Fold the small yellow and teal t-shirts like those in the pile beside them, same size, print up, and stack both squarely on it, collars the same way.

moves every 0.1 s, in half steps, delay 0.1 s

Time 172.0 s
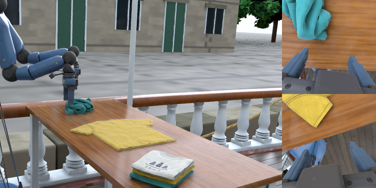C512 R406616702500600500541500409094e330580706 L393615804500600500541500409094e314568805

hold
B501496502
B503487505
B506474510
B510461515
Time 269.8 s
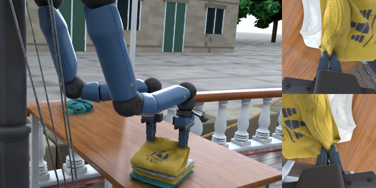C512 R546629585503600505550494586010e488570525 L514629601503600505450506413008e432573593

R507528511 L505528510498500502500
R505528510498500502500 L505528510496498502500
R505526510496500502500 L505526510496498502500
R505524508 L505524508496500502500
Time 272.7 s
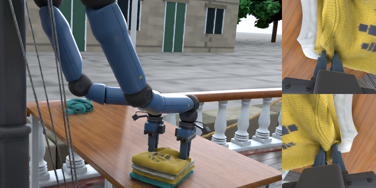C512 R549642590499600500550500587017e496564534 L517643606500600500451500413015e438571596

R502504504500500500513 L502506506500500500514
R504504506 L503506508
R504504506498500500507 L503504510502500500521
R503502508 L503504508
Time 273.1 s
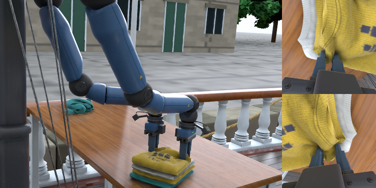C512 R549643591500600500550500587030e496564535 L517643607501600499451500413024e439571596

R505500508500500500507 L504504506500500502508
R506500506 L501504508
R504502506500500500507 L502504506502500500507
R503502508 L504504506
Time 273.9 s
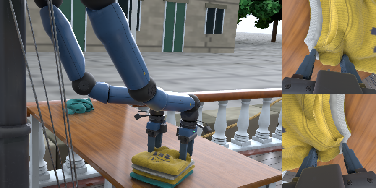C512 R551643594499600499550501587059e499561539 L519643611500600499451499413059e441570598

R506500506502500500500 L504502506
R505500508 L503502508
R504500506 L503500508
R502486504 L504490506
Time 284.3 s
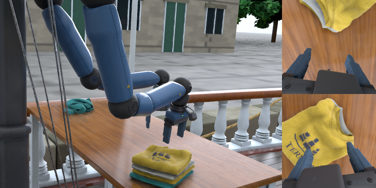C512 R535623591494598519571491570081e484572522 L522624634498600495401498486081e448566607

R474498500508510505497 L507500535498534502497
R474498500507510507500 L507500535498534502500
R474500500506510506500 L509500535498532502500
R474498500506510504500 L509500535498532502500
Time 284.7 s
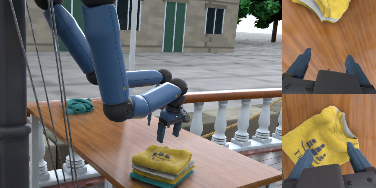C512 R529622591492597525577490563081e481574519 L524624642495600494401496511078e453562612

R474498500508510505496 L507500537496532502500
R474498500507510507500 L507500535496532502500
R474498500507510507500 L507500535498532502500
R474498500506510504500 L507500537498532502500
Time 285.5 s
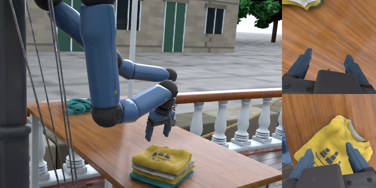C512 R518622591490593536586490549077e473576511 L528625658488599493419495558078e466547624

L502498506
L500500500
hold
hold
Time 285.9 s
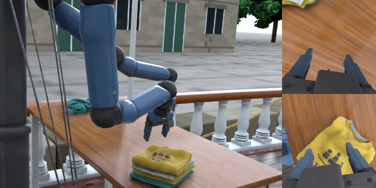C512 R517622591489592537587491549077e472576509 L528625660488599493422495562075e468543626

hold
B500503500
B502513500
R498498502 B505527500
B507540500
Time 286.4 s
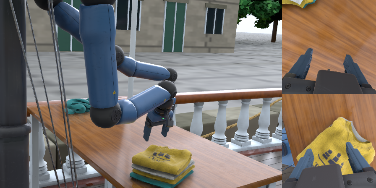C512 R516622593489592537587491549077e471576511 L528625661488599493422495562075e467543628

L495504514498500500500 B509550500
B510556500
B510558500
B509555500
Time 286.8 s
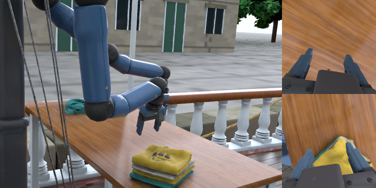C512 R508621613489592537587491549077e463576531 L520625681488599493422495562075e460543648

B508549500
B507540500
B505529500
B503516500
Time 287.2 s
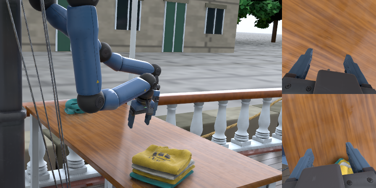C512 R499621635489592537587491549077e454576552 L510625703488599492422495562075e451543669

B501506500
B500504500
B501509500
B502516500
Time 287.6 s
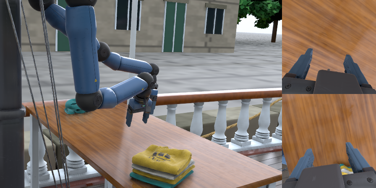C512 R498622639489592537587491549077e452576556 L509625707488599493422495562075e449543674

B502522500
B502528501
B503533501
L498500502 B504538500
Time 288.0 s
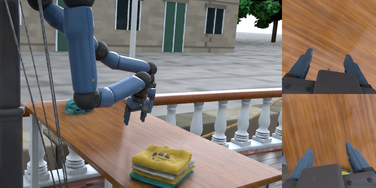C512 R494621646489592537587491549077e448576564 L505625714488599493422495562075e445543681

B504541499
B504545499
B505549500
B505553500
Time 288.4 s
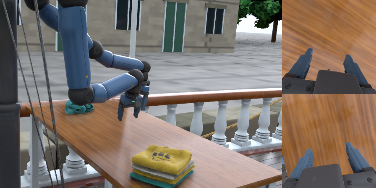C512 R486621662489592537587491549077e440576581 L497625730488599493422495562075e437543698

B505556500
B506559500
B506561501
B506563500
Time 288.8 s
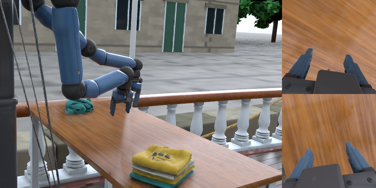C512 R474621685489592537587491549077e429576603 L486625753488599493422495562075e426543720

B506565500
B506566500
B506566500
B507565500
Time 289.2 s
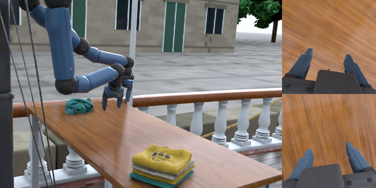C512 R461621710489592537587491549077e416576629 L473625779488599493422495562075e413543746

B507565500
B506565500
B506563500
B506561500
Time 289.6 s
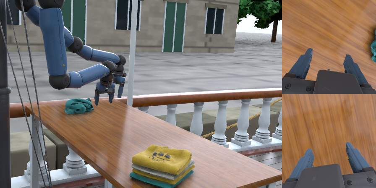C512 R448622737489592537587491549077e403576655 L460625805488599493422495562075e400543772

B505559500
B505556500
B505553500
B505550500
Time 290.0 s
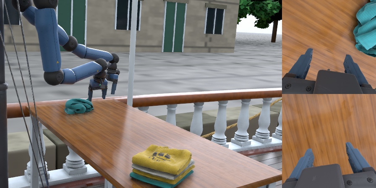C512 R436621761489592537587491549077e391576678 L448625829488599493422495562075e388543795

B504546500
B504541500
B503536500
B503532501
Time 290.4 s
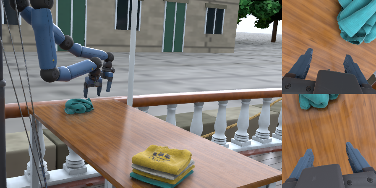C512 R427622779489592537587491549077e382576697 L438625847488599493422495562075e379543814

B503527500
B502521500
B501516500
B501511500
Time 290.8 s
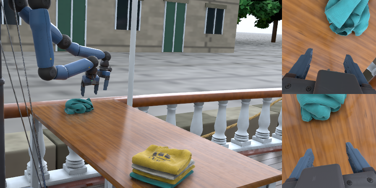C512 R421621790489592537587491549077e376576708 L433625859488599493422495562075e373543825

hold
hold
hold
hold
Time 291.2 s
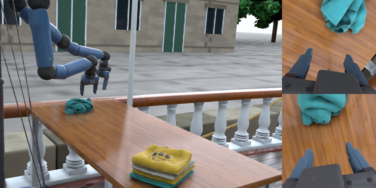C512 R420621793489592537587491549077e375576710 L431625861488599493422495562075e372543827

hold
hold
R487506509496504500496 L492504499502486500497
R477514514492508499494 L488506497502470498500
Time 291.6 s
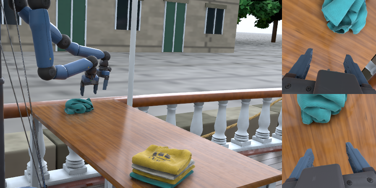C512 R421621792489592537587491549077e375576710 L432625860488599493422495562075e372543827

R473518514490508499500 L486508495502464498500
R473516514490508499500 L488506495504466498500
R475516514492508499500 L488508495504466500496
R475516514492508499496 L486508495504466500495
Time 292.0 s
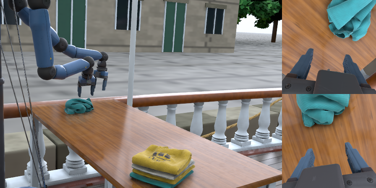C512 R415625796492595531590494544071e375576712 L429626860491599493409495541072e367549825

R475516516490508499500 L486508495504466498500
R475516516490508499500 L488508497502466498500
R473516516490510497500 L488508497502466498500
R473518514490510497496 L488508495504464500495
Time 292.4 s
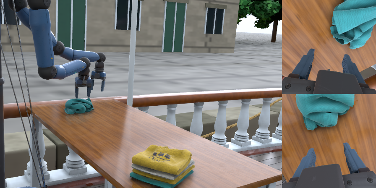C512 R410629799494597525592496538067e375576714 L426628859493600493401495516067e363554823

R473516514492508499500 L486508495504464500500
R475514514492508499500 L486508495504466498500
R475516514490508499500 L488508495502466498500
R473516514490508499495 L488508495502466498496
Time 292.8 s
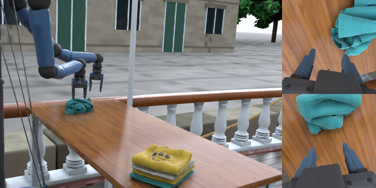C512 R404633802497598518595497532063e374575718 L424630858496600495401495488062e358558821

R473516516492508499500 L488508497504466498500
R473516516492508499500 L486508497504466500500
R475516514490508499500 L486506495504466500500
R475516514490510499496 L486508495502466498496
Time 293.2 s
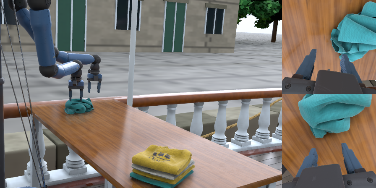C512 R398637806499599511596498526058e374574723 L421632857498600496407497462058e354561819

R473516514492510499500 L488508497502466498500
R473514514492508499500 L486508497504466500500
R473516514490508499500 L486508497504466500500
R475514514490508499500 L488508495502468498500
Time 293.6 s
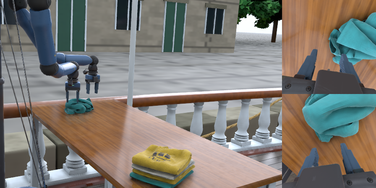C512 R392640809500600504598499519054e374573729 L418634856499600498421499439054e350564817

R485508509 L492504497502480498500
R496502502500500500497 L498500500502494500497
R500500500500500500497
hold
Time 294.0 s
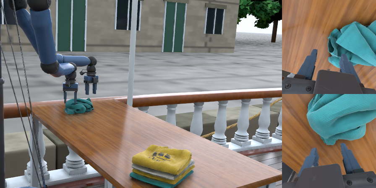C512 R388642811501600500599499516054e373571733 L416635856500600500431500428054e348566815

hold
hold
L498500500
hold
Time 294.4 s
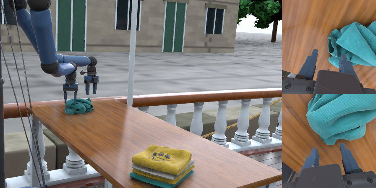C512 R389642811500600499599500516051e373571734 L417635856500600500431500428051e348566815

hold
hold
R498508496502500500497 L490504497500506500500
R498518494 L480508498498510500500
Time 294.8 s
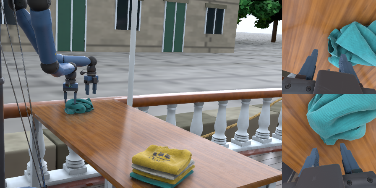C512 R389643811500600500599500516051e373571734 L416635856500600500430500428051e348566815

R497522492 L476510498498512500500
R496522494500500502500 L478510498500512500500
R498524496 L486520499
R500526498 L496528502
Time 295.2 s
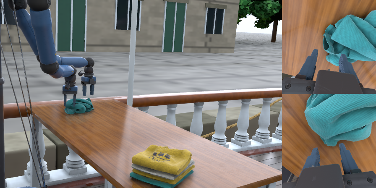C512 R388648809500600500599500516048e373571733 L411638855500600500424500434051e344568814

R500526500 L500532500
R500526500 L500532500
R500526500500500500497 L500530500
R500526500 L500528500500500500484
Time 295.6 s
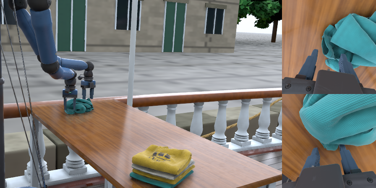C512 R388654809499600500599501516048e374571734 L411645855500600499424500434051e345567814

R500518500 L500518500
R500510500 L500504500500500500466
R500506500
R500506500 L500498498500500500460
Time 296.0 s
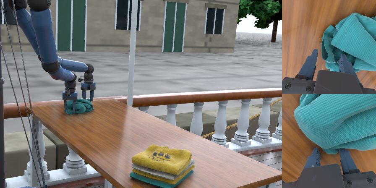C512 R388657809499600500599501516045e374570736 L411648855500600499424499434045e347566815

R498506500 L500500498500500500490
R498506500 L500500500500500500490
R500504500 L500500500500500500495
L500500500500500500493
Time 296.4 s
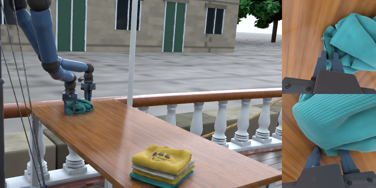C512 R388659809499600500599501516045e374570737 L411648855500600499424499434022e347566815

L500500500500500500490
L500498500500500500493
L498498500500500500495
hold
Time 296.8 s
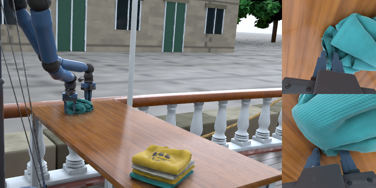C512 R388659809499600500599501516045e374570737 L411648855500600499424499434018e347566815

hold
hold
hold
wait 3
R500502500
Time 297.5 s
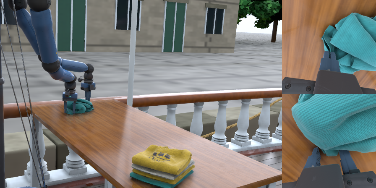C512 R388659809499600500599501516045e374570737 L411648855500600499424499434002e346566815

R500504500
hold
hold
R500502500
hold
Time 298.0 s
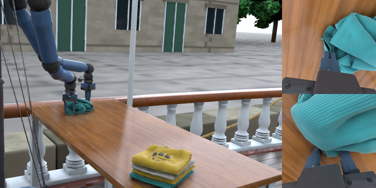C512 R388659809499600500599501516045e374569737 L411648855500600499424499434002e346566815

R500502500500500500496
hold
R498502498
R498504498
hold
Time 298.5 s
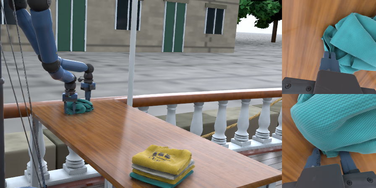C512 R388660809500600500599500516041e374569737 L411648855500600499424499434002e346566815

R500504500500500500500
hold
hold
R498504498500500500494
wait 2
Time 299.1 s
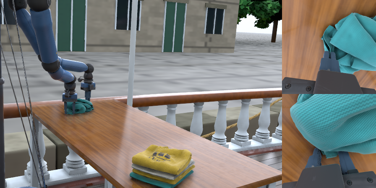C512 R388660809500600501599499516041e374570737 L411648855500600499424499434002e346566815

hold
R500504498500500502495
hold
R498504498498500502494
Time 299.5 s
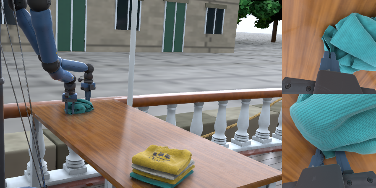C512 R388660809500600501599500516030e374570737 L411648855500600499424499434002e346566815

hold
R498504498500500500495
hold
R498504498498500502494
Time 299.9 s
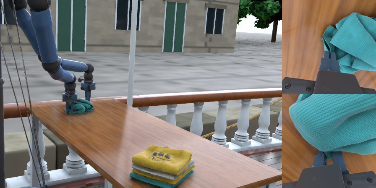C512 R388660810500600501599500515020e374570737 L411648855500600499424499434002e346566815

hold
R498504498500500502493
R498504498500500500493
hold
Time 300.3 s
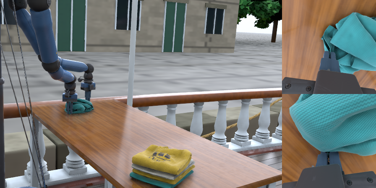C512 R388660810500600501599500515007e374570737 L411648855500600499424499434002e346566815

hold
R500504498
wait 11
R500502498
hold
R500504498
hold
hold
hold
hold
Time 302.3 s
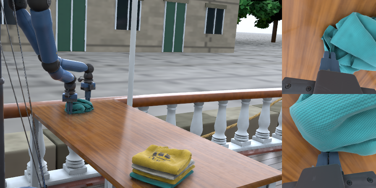C512 R388660810500600501599500515007e374570737 L411648855500600499424499434002e346566815

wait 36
R507492487498498500500 L500486500502500498500
R514480473500494498500 L498474498504500496500
R516472471500494496500 L496470496504500494500
R516468469500496494500 L496466496502500494500
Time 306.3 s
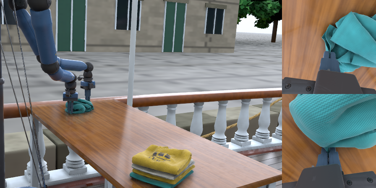C512 R390657806501600501598499518007e374571733 L411644855502600501425502434002e344568814

R525462466502494494500 L494464496502502494500
R533456459503492492500 L492462495504504494500
R538452457503492492500 L493460493504504494500
R538452457503492492500 L495458492504504494500
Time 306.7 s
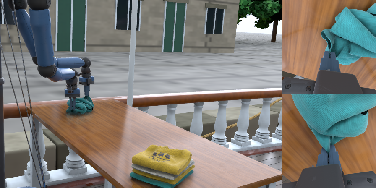C512 R396648798506600503597494523007e373575722 L410636854506600504424507436002e339571810

R538452457503492490500 L495458492504504494500
R538452457505494490500 L493460491504504494500
R538452457505494492500 L493460491504504494500
R538452457503492492500 L493460491502502494500
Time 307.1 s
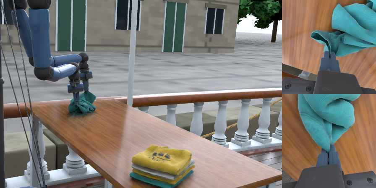C512 R404637788512599507595487527007e371577710 L408627852511599507422513439002e334573807

R538452457503492490500 L493458493502502494500
R537452459503492490500 L493460493504504494500
R537452459503492492500 L494460494504504494500
R537450459503494490500 L495458492505504492500
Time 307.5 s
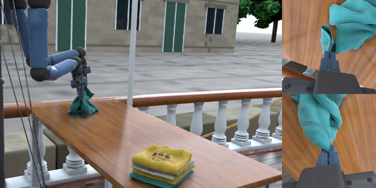C512 R413626779518598511592480533007e368577702 L407618851516598510421518441002e330574805

R539448467503494488500 L493454489507504491500
R538444477503492486500 L493452485509504491500
R538442481505492486500 L493452485509504489500
R538442481505492486500 L493452487509504489500
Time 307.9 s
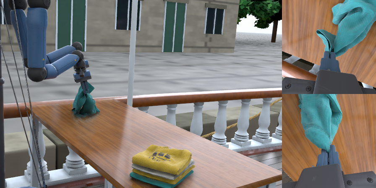C512 R421614772525596515588471537007e365577698 L405607848523596514421527445002e326575802

R540442481503492484500 L491452485509504489500
R540442481503492484500 L493450485509506489500
R537442483505490486500 L493450485509506489500
R537440483505490486500 L493450485509504489500
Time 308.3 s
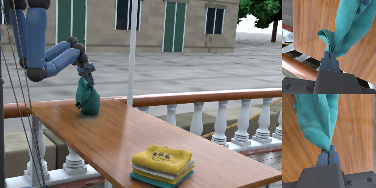C512 R430602768534592520582460542007e364577697 L404597845532593520422538450002e322576799

R538440481503492484500 L493452485507504489500
R536440481503494484500 L493450485507504489500
R531440486505496486500 L495448488509502487500
R527440494507498489500 L497446490509500487500
